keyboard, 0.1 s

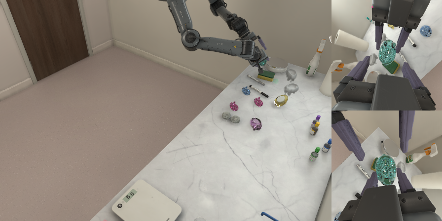R 574 777 1345, 58 57 58, 73 -69 -4, 55. L 556 755 1408, 55 62 -56, -73 69 4, 94. Base. Camera 928, 0 65 76, 100 0 0

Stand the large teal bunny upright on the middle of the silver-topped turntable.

R> x10 L> d5 f6 s5 x10
